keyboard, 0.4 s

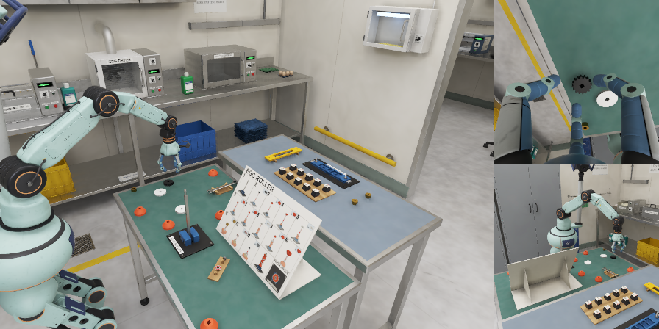R -369 818 1447, 1 100 1, -21 1 -98, 58, tips 0 -37 147, 32 19 147, -32 18 147. Base. Camera 902, 1 48 88, 100 -1 0

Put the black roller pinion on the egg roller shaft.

> a7 f17 s1
